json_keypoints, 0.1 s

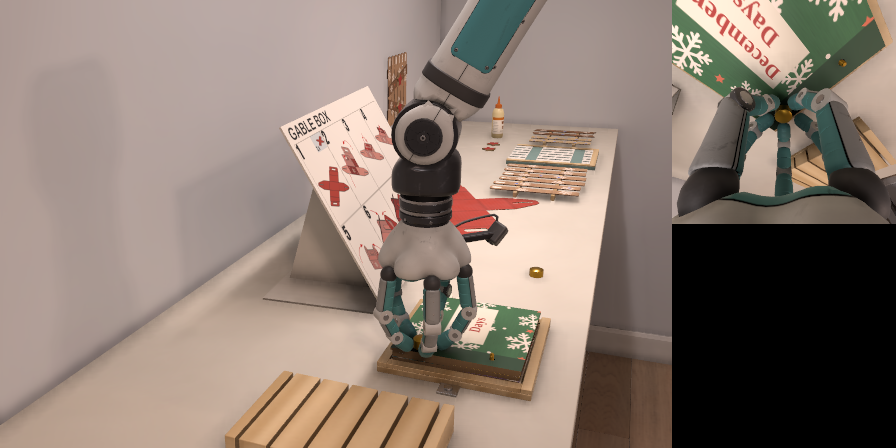R 639 33 844, 0 0 -100, 27 96 0, 27, tips 0 -22 146, 21 -7 146, 13 18 147, -13 17 146, -20 -7 146. Camera 519 776 1244, 28 -90 -32, -96 -29 -2
{"arm": {"points": [639.0, 33.1, 963.7, 632.4, 10.2, 843.7, 645.4, 55.8, 843.7], "thumb": [0.0, -22.0, 146.2], "index": [20.9, -7.2, 146.1], "middle": [12.7, 17.9, 146.5], "ring": [-12.5, 17.2, 146.0], "little": [-20.5, -6.8, 146.4]}}

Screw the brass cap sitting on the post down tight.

{"arm": {"points": [639.1, 33.4, 963.7, 643.2, 9.8, 843.8, 634.6, 56.3, 843.7], "thumb": [0.0, -21.7, 146.3], "index": [20.7, -6.9, 145.9], "middle": [12.3, 18.4, 146.5], "ring": [-12.0, 16.5, 146.2], "little": [-20.2, -6.7, 146.5]}}
